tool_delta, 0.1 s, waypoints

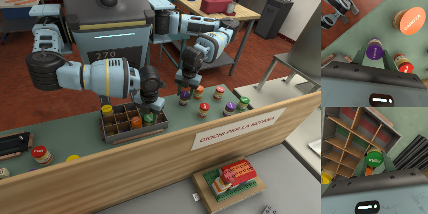R -18 565 479, 0 100 0, 91 0 -41, 45. L 151 568 644, -1 100 -1, 91 0 -42, 48. Base. Camera 631, 4 72 70, 100 -6 0

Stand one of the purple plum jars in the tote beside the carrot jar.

R500500502500500500516 L500500499500501500465 B500500500
